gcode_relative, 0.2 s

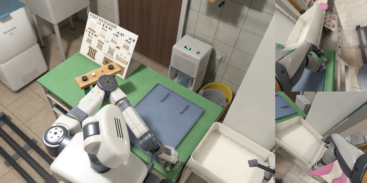R 354 -518 272, 0 0 -100, 100 0 0, 96, tips 15 -12 123, 21 106 124, 4 106 125, -13 107 122, -28 104 102. L 314 -161 35, 0 0 -100, -37 93 0, 28, tips 15 -26 124, 24 -68 125, 6 -69 125, -10 -40 66, -22 -39 60. Base. Camera -203 -269 1186, 57 31 -76, 48 -88 0

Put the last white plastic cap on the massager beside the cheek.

T2 G91 G1 X-1.3 Y-1.4 Z-9.7 A0.0 B0.0 C0.0 S19.5
T2 M100 (thumb) 0.0 -1.9 0.0
T2 M100 (index) 0.0 1.9 0.0
T2 M100 (middle) 0.0 2.4 0.0
